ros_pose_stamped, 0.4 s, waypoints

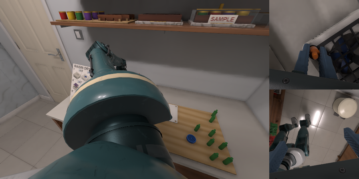R 284 -305 478, 0 0 -100, 0 -100 0, 110. L 92 844 97, -7 33 -94, 97 23 1, 18. Base. Head 77 38. Camera 48 83 589, 18 77 -62, 97 -22 0
right_pose: {position: {x: 0.2842, y: -0.3051, z: 0.4775}, orientation: {x: -1.000, y: 0.001, z: 0.000, w: 0.000}}
right_gripper: {position: 0.1100}
left_pose: {position: {x: 0.0916, y: 0.8438, z: 0.0968}, orientation: {x: -0.610, y: -0.773, z: -0.111, w: 0.133}}
left_gripper: {position: 0.0180}
base: {forward: 0.0000, left: 0.0000, turn_left: 0.000}
head: {pan: 1.346, tilt: 0.664}

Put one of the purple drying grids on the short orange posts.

right_pose: {position: {x: 0.2843, y: -0.3045, z: 0.4778}, orientation: {x: -1.000, y: 0.001, z: 0.000, w: 0.000}}
left_pose: {position: {x: 0.0925, y: 0.8436, z: 0.0948}, orientation: {x: -0.610, y: -0.773, z: -0.110, w: 0.131}}
left_gripper: {position: 0.0320}
base: {forward: -0.0001, left: 0.0001, turn_left: 0.000}
head: {pan: 1.344, tilt: 0.664}
